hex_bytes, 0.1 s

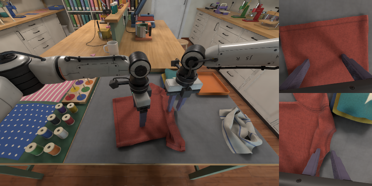R 166 410 298, 0 100 -1, 99 0 12, 34. L -3 419 271, 0 100 0, -26 0 96, 101. Base. Head 0 46. Camera 1258, 0 72 70, 100 0 0

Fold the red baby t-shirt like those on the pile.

80280081D800800800BC87FD7FD80780480680135F800800800800800
